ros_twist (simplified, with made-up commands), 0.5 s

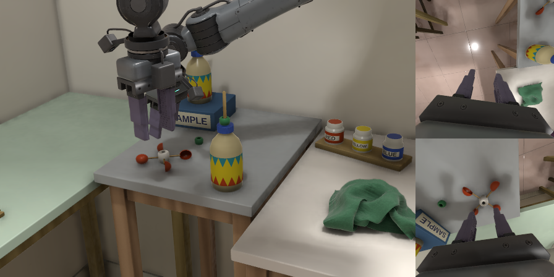R 491 -122 87, 23 -3 -97, 14 99 0, 40. L 328 153 223, 0 0 -100, -34 -94 0, 44. Base. Camera -145 859 571, 43 -81 -40, -89 -45 -4

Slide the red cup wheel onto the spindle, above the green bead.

right_twist: {linear: {x: 0.003, y: -0.002, z: -0.038}, angular: {x: 0.00, y: -0.01, z: -0.09}}
right_gripper: {position: 0.040}
left_twist: {linear: {x: 0.000, y: 0.000, z: 0.000}, angular: {x: 0.00, y: 0.00, z: 0.00}}
left_gripper: {position: 0.044}
cmd_vel: {linear: {x: 0.000, y: 0.000}, angular: {z: 0.000}}
